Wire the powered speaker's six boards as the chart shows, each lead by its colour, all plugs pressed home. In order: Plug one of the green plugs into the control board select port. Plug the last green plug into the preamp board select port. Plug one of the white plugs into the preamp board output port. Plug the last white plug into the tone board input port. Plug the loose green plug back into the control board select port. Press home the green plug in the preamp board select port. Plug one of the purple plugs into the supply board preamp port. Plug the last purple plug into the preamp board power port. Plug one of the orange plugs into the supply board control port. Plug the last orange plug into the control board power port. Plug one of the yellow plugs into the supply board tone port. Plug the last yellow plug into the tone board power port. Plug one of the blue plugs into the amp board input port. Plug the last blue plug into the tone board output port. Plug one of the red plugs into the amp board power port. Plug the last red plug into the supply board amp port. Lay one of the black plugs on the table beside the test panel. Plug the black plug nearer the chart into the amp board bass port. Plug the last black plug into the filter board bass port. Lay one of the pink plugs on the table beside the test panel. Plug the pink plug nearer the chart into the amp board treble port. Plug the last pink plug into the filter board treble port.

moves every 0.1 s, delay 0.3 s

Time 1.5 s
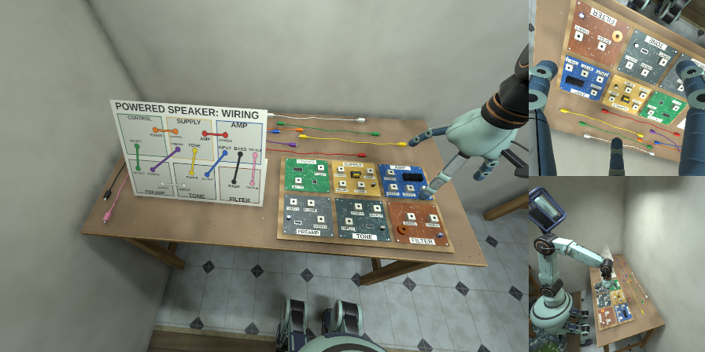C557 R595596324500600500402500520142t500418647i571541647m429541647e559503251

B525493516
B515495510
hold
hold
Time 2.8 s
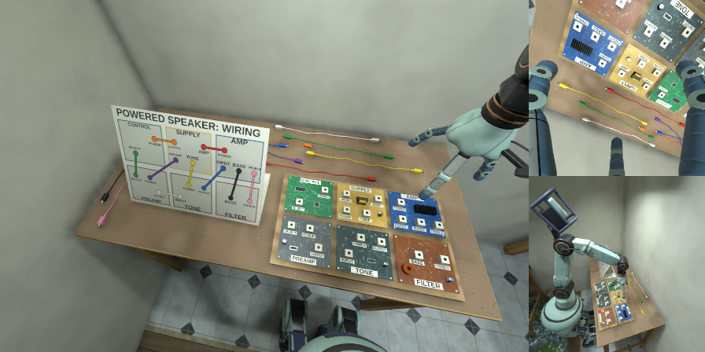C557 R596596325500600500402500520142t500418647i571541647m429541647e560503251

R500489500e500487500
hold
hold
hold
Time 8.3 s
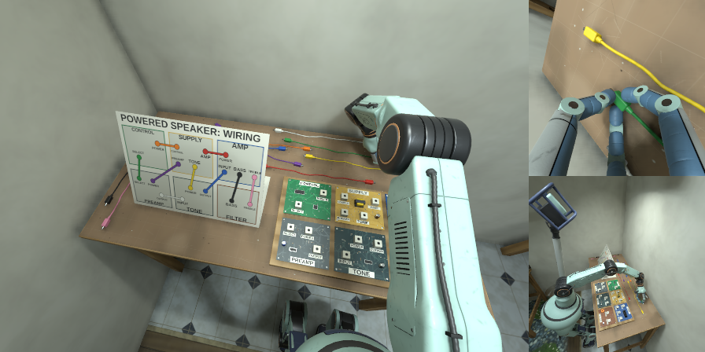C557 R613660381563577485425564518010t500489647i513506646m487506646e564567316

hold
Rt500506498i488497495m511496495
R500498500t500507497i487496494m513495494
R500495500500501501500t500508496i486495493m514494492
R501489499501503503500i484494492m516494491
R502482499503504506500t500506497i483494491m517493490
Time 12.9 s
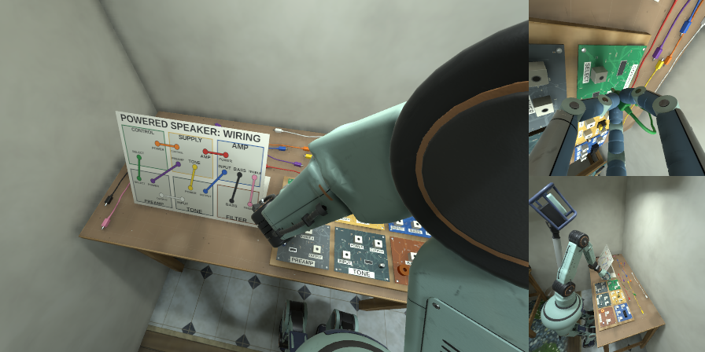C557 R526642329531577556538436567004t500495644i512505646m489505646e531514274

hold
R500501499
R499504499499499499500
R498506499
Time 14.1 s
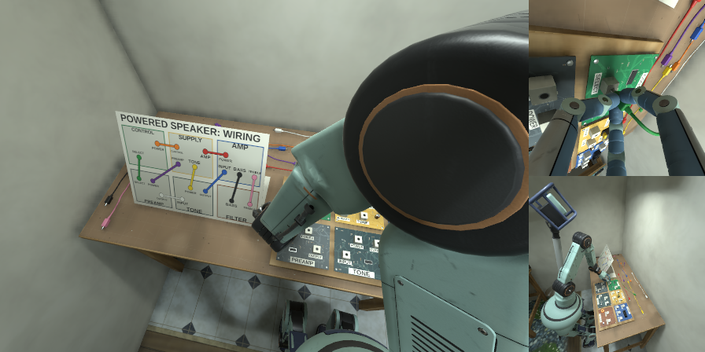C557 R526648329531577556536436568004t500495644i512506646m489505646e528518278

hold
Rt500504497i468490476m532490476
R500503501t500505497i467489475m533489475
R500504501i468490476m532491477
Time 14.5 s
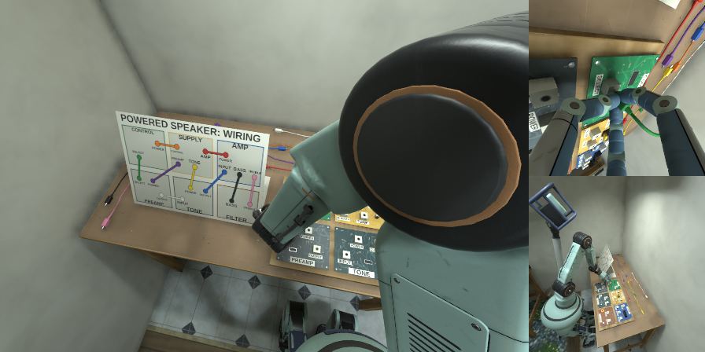C557 R526649329531577556536436568004t500496644i512506646m489505646e528518278

R500506500i469491478
R500507500t500504498
R500507501t500503499
R500506501
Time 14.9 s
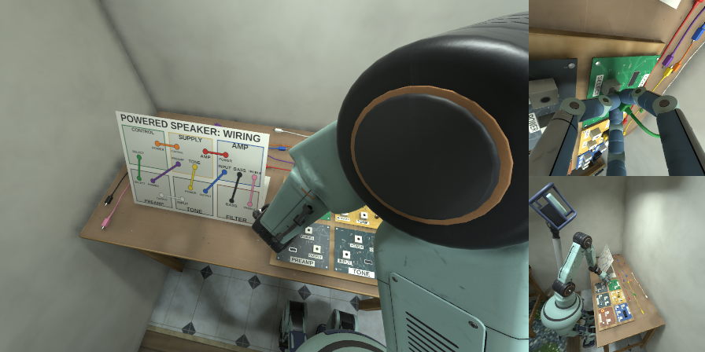C557 R526650329531577556536436568003t500496643i511506645m489505646e528518279

R500506501
R500506501499500500500t500502499m532491477
hold
Rt500513491i474485482m526485481
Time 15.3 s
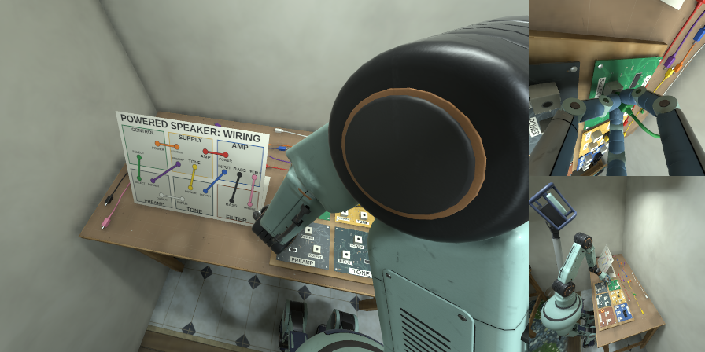C557 R526651329531577556536436568003t500497643i511506645m489506646e527519280

hold
Rt500509494i480489487m521488487
R500502501t500502499i493497496m508498496
R500499501t500497501i500502500m500502500
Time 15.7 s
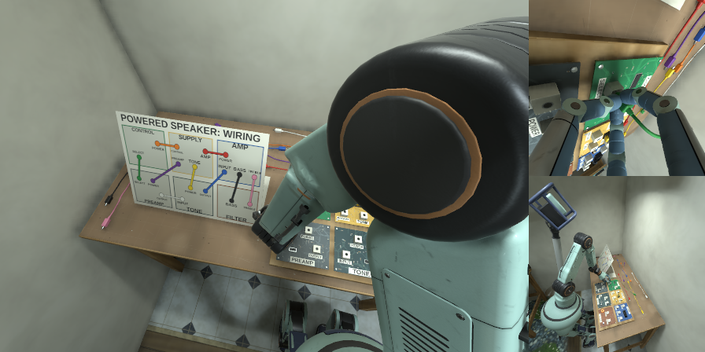C557 R526651329531577556536436568001t500499642i512505645m489504645e527520280

R500497500t500495501i502503500m498504500
R500496499t500493501i503504500m497504500
R498492497t500485503i508506500m493507500
R497486495t500486503i508506500m493505500
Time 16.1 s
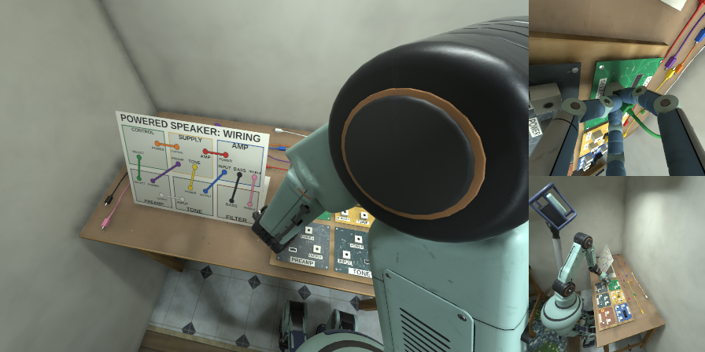C557 R526650329531577555536436568006t500497642i514506646m487505646e527519279

R497480494499497498500t500489503i504502501m497502501
R498475494497494495500i499500501
R500475498495489491500
R503479504493484488500
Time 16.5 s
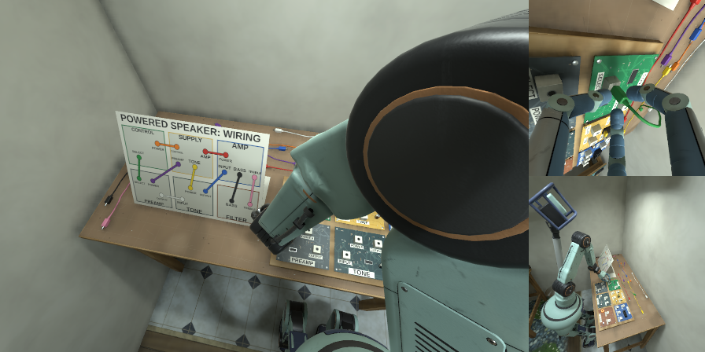C557 R525645327531577556534436569027t500481646i521512646m481511646e530515274

R507486512491479484500t500499500
R511493517489475480500
R514497520488473479500
R515498522487472478500
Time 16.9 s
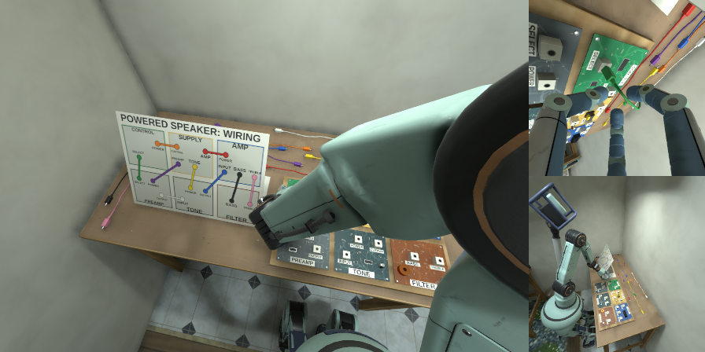C557 R526636329532577555505440580026t500479646i519511647m482511647e536510268

R516500522487471478500
R516501522487471478500
R517501523486471478500
R517500523486471479500
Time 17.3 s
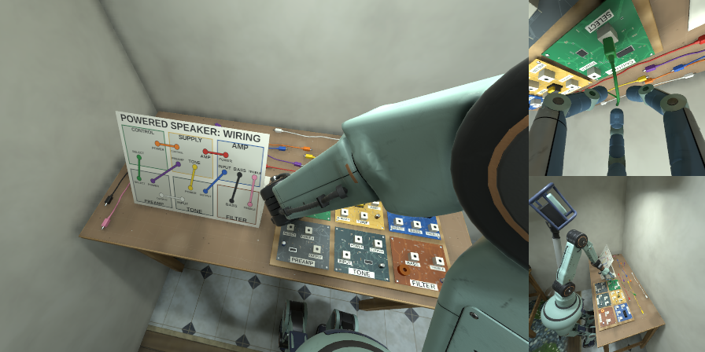C557 R533635338533577554454463581026t500479646i518511647m482511647e538511270

R517500523487471479500
R517501523487471478500
R517501522486471478500
R517500523486471479500
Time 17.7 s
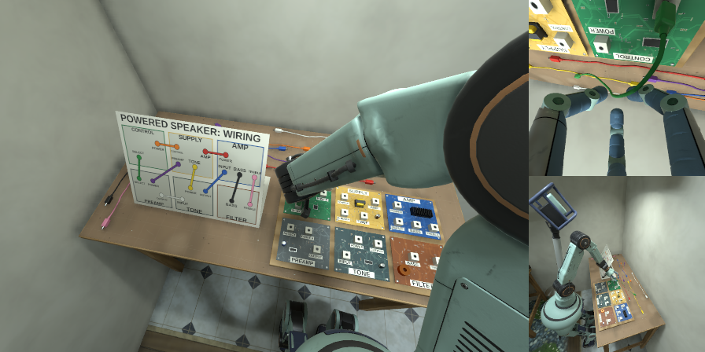C557 R540635348535577553417500555026t500479646i518511647m482511647e541513275

R517499523486471479500
R517499523486471479500
R517500522486471479500
R517502521486471479500
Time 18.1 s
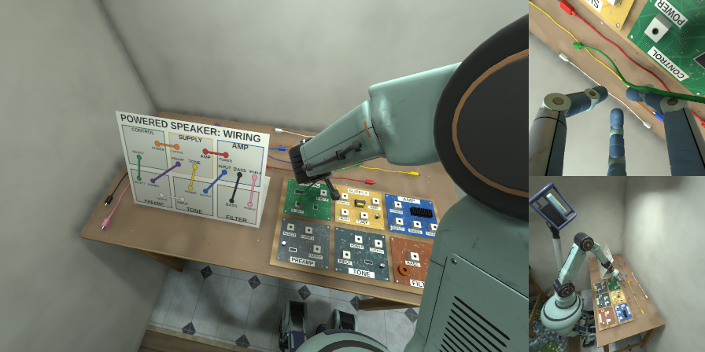C557 R548635358537577552408536511026t500479646i518511647m482511647e543515279

R516506521486472480500
R514510521487474481500
R513515519489479485500
R511519516492484489500
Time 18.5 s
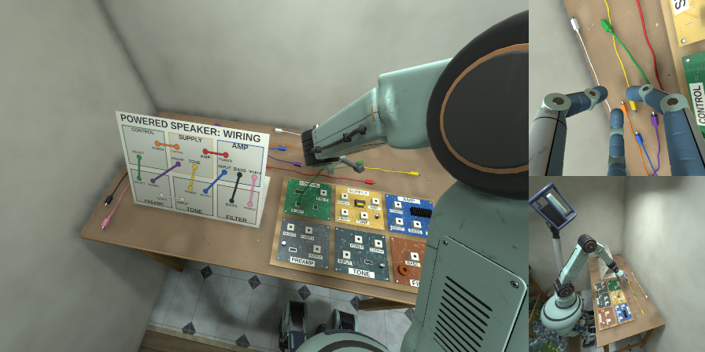C557 R555637367538577551428559464026t500479646i518511647m482511647e545519285

R509520513495490493500
R506520509498495496500
R504516506
R502510504
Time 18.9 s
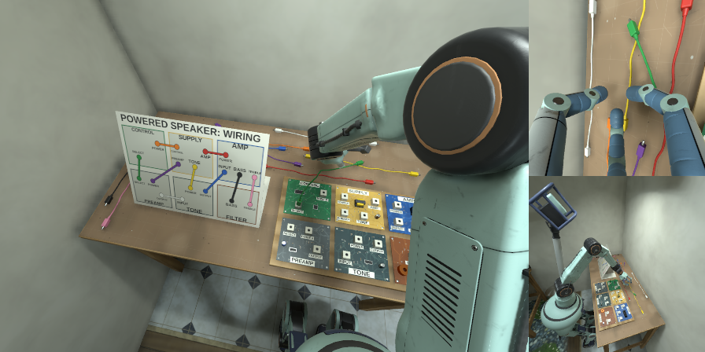C557 R561644375539577551451564440026t500479646i518511647m482511647e547526293

R501505502
hold
hold
hold
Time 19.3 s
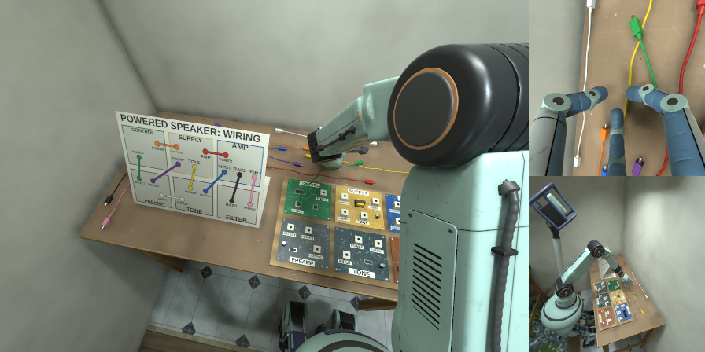C557 R562649377539577551453564439026t500479646i518511647m482511647e547530296

R504500499499504500500
R509500497499510501500
R515500496499517501500
R519502495499524501500
R521505495499527500500
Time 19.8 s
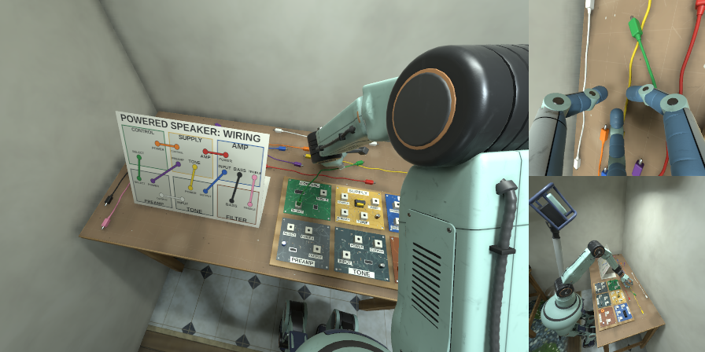C557 R563649376541577549450564441026t500479646i518511647m482511647e547530297

R521508495500526499500
R516508496501520498500
R510506497501513498500
R504503498500507499500
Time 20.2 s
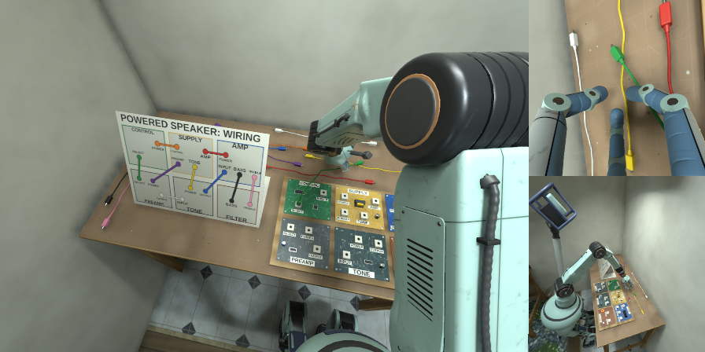C557 R572651374555578531432563461026t500479646i518511647m482511647e547535301

hold
hold
R507501503
R515502506
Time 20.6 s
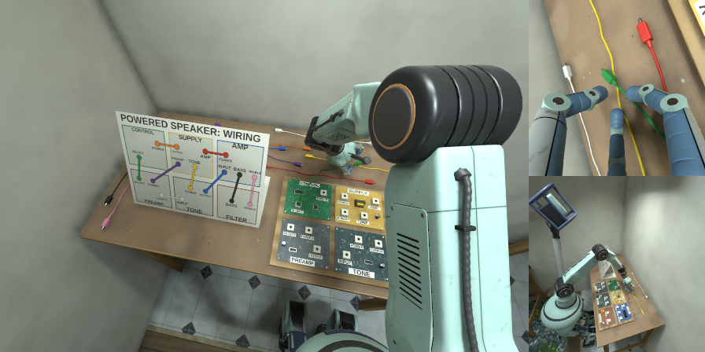C557 R576653372560577521428564474026t500479646i518511647m482511647e547539303

R520505507500501500500
R521508507
R518511506
R512512504
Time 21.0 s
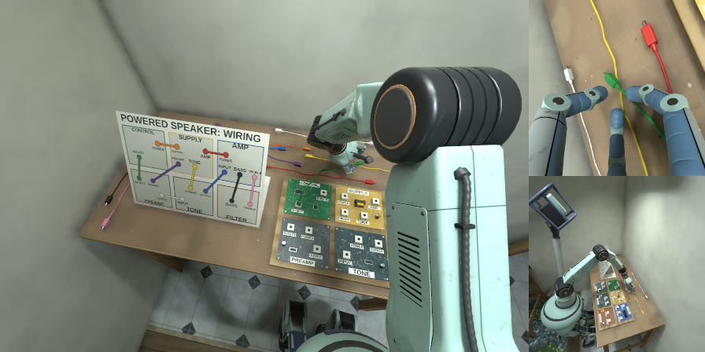C557 R580654374561577521428564474026t500479646i518511647m482511647e549540305

R506510502
R503507502
hold
R500502500
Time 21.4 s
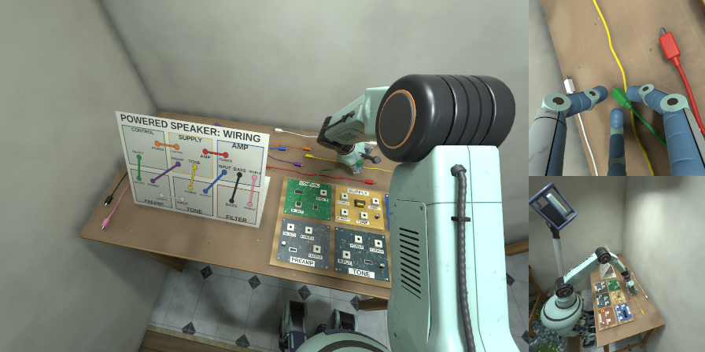C557 R587659376561577521428564475026t500479646i518511647m482511647e552544307

hold
Rm499502500
Rt500505500i496499500m504499500
hold
R500502499i496499500
R500502499t500505500i496499500m504499500
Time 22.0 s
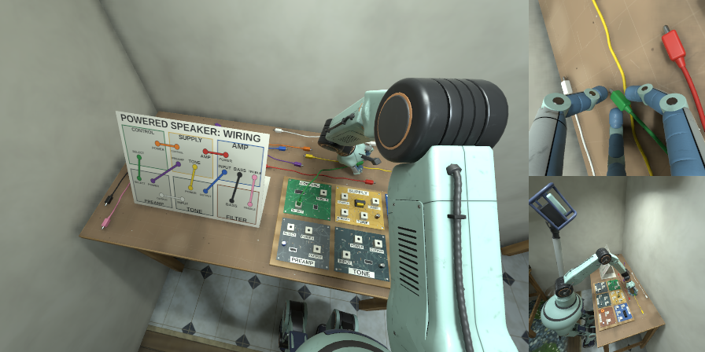C557 R587660377561577521428564475025t500479646i518509646m482509646e552545308

R500502500i497499500m504499500
Rt500505500i501501500m502500500
R501502501t500501500i500501500m500501500
Rt500503498i495499498m504499498
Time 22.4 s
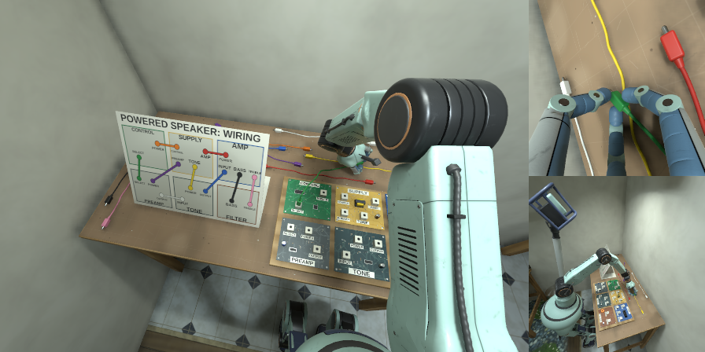C557 R587660376561577521428564475014t500485646i514507646m486507646e552545308

Rt500506496i491496496m509497496
hold
Ri492497497
Rt500505498
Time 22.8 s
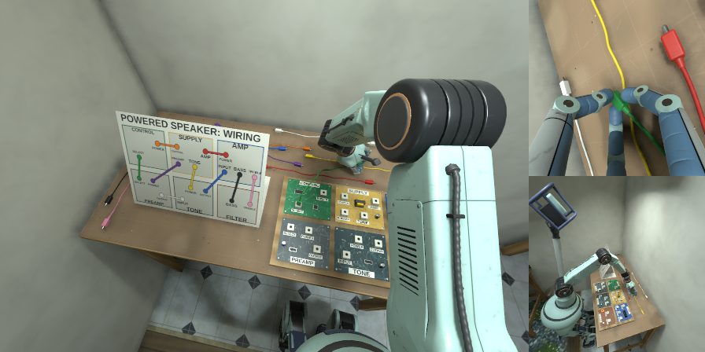C557 R587660376561577521428564475012t500487646i513506645m487506646e552546308

hold
hold
R500497500t500508497i487494494m512495494
R498492499500501501500t500512494i482491490m517492490
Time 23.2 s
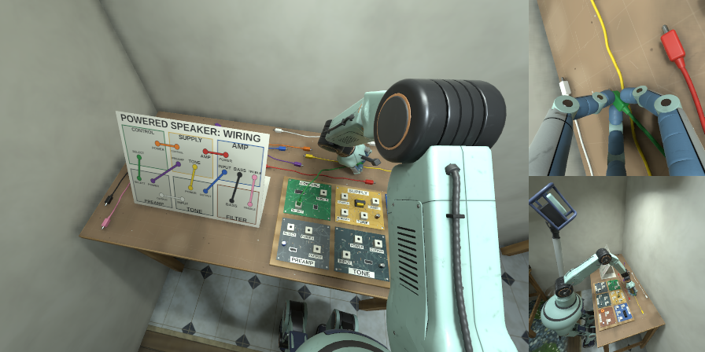C557 R587660376561577521428564475010t500489645i513506646m488505645e552546308

R494484496500501504500t500511494i482491489m518492489
R489476492500501508500
R484467486499501512500
R479462481499502516500
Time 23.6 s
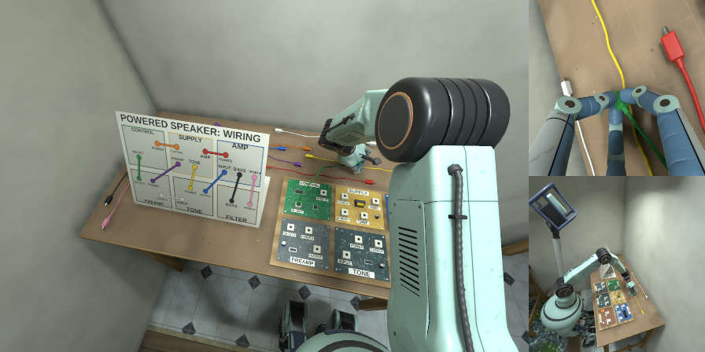C557 R587658376560578520427563475004t500494643i512503645m489504645e552542306

R474462476498503520500
R470465471497504523500
R467470467497504526500i482495490
R466475465496504527500
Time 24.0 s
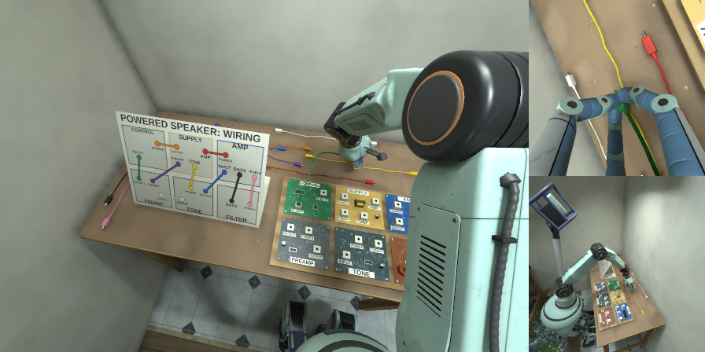C557 R578644369544588519415548477003t500495642i512502645m489503645e554526293

R464478464495505527500
R463482463495505527500
R463484462494504528500
R464486463494504528500
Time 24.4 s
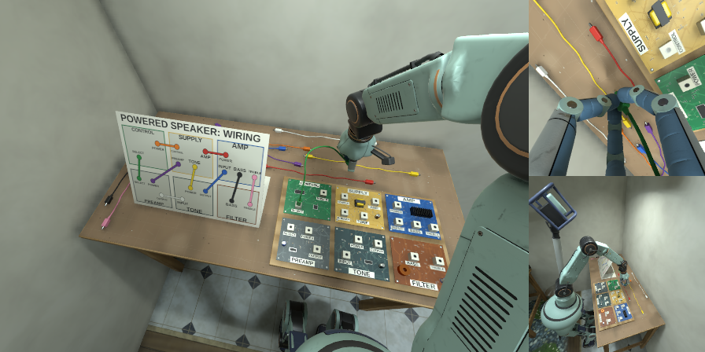C557 R563632354510599513403512481003t500495642i512502645m489503645e556514277

R464489462494504527500
R464492460494504525500
R464497460494503522500
R465503462494502520500
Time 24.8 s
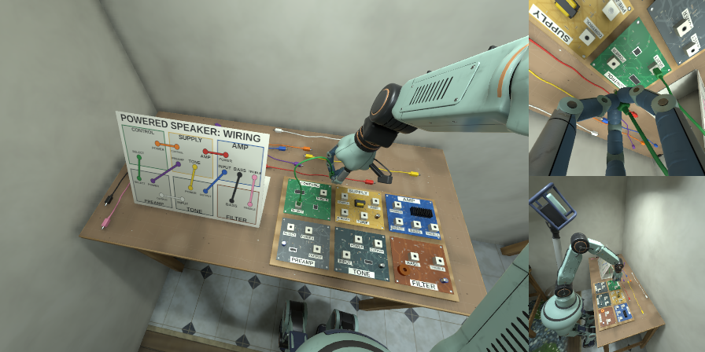C557 R546625338472596507405473489003t500496642i512502645m489503645e557508267

R470513467495502516500
R476522473496501512500t500505497i482496490
R483527481497500508500
R489530488498500505500
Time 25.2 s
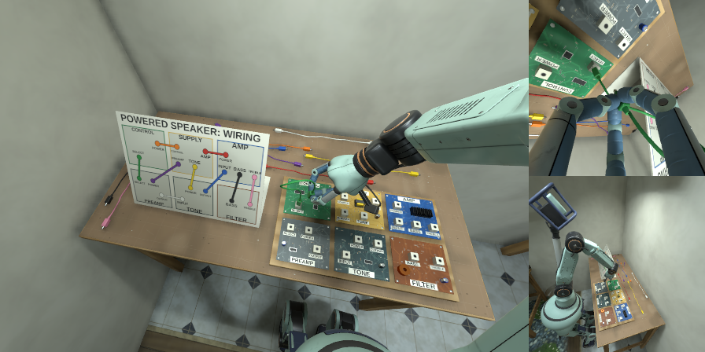C557 R530625321444583501417444496003t500496642i512502645m489503645e558507265

R495530494m518495490
R498526498
R500518499
R500511500
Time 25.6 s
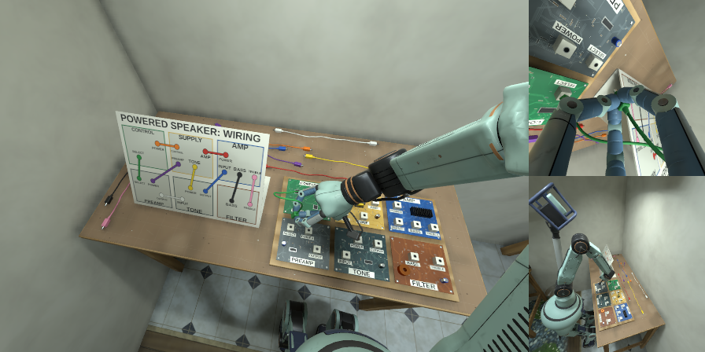C557 R523637313436577499423436499003t500496642i512502645m489503645e559513275

R500505500
hold
hold
R500501499501500495500i481496490
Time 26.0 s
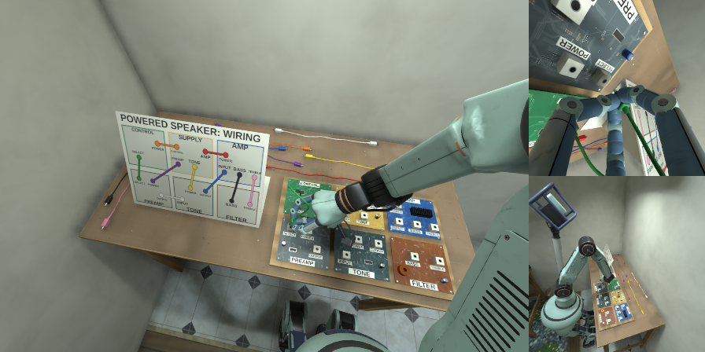C557 R522644313436577499423436499003t500496642i512502645m489503645e559516280

R499502499501499490500
R498501499501498487500
R499501500502498488500
R499502500501499493500
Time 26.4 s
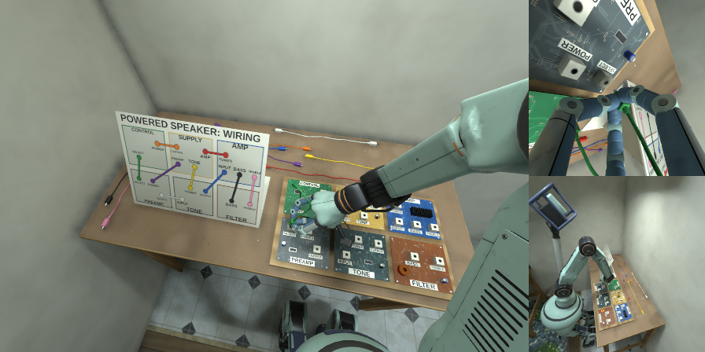C557 R522644313440580499420440498003t500496642i512502645m489503645e557514278

R500504500
R500505500
R501506500
R501506500
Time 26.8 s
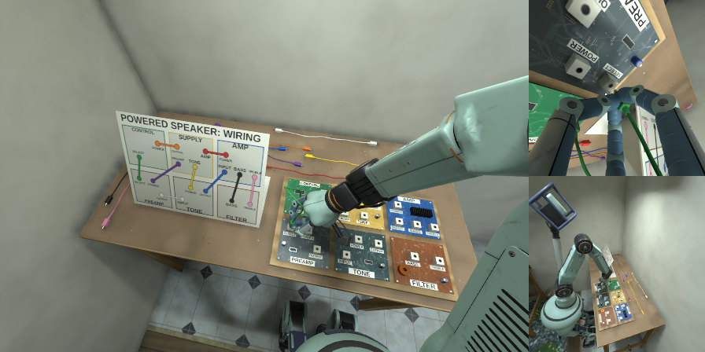C557 R522646313451587499413451495003t500496642i512502645m489503645e555513276

R500505500
R499504500m519496490
R499504500
Rt500504498
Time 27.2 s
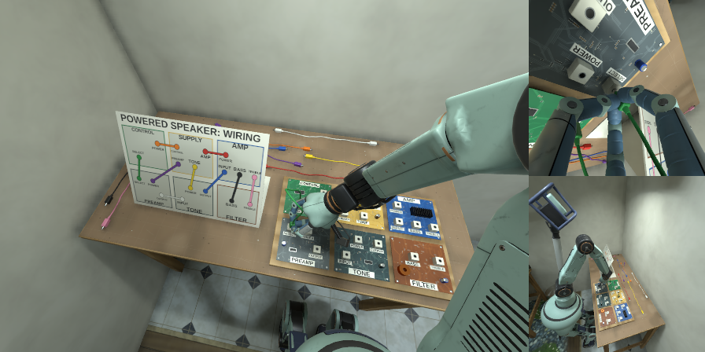C557 R523648313451587499413451495003t500496642i512502645m489503645e555514278

hold
hold
R499503500t500509495i475493484m525491484
Rt500510494i473492482m526491482
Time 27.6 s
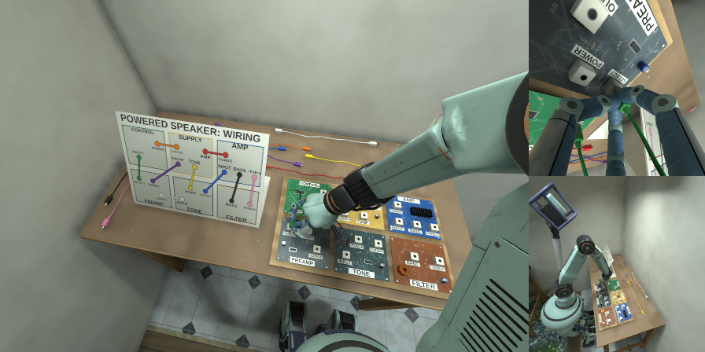C557 R523649313451587499413451495002t500496642i512502645m489504645e555514278

R499505500m526490482
R499506499
R499507499i473492482
R498508499
R498508500
R498508500
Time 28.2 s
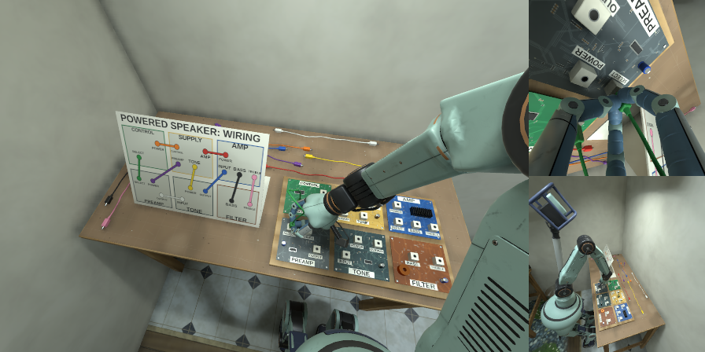C557 R523649313451587499413451495001t500498641i512503645m489504644e555515279

hold
Rt500509494i475489483m525488483
hold
hold
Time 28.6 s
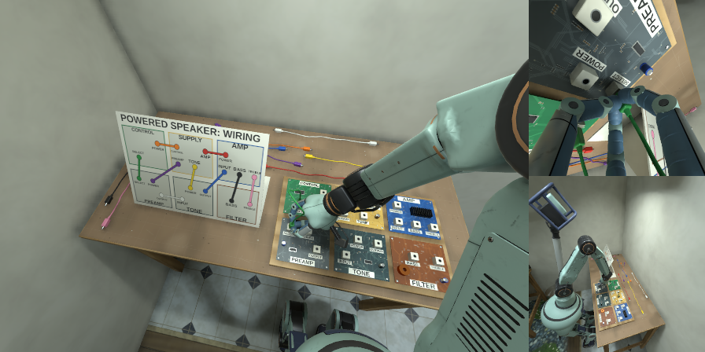C557 R523651313451587499413451495001t500499640i511504644m489504644e555516280

R498502499t500504498i487494493m514494493
R498499499t500500501i499500500m501500500
R499499499t500498500i502501500m499502500
R501497499t500496500i503503500m497503500
R505492500t500489502i505505500m495505500
